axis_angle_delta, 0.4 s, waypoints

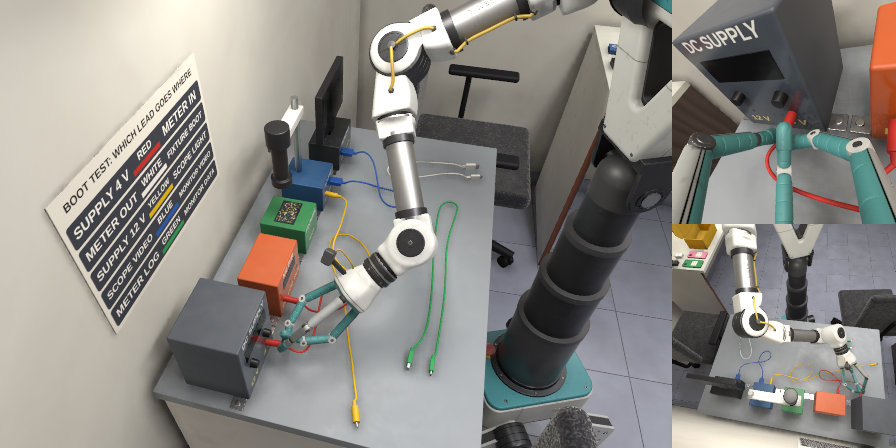R 634 109 839, 81 22 -55, -32 -63 -71, 9, tips 0 -9 199, -1 4 194, 18 -10 179. Base. Camera 624 593 1635, -12 -69 -71, -99 16 0

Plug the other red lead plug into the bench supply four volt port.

position: -0.3 0.1 0.0; rotation: -0.01 -0.08 -1.00 0.4; gripper: 0.5; thumb: 0.0 0.6 -0.2; index: -0.3 -0.7 -0.3; middle: 0.0 0.0 0.0
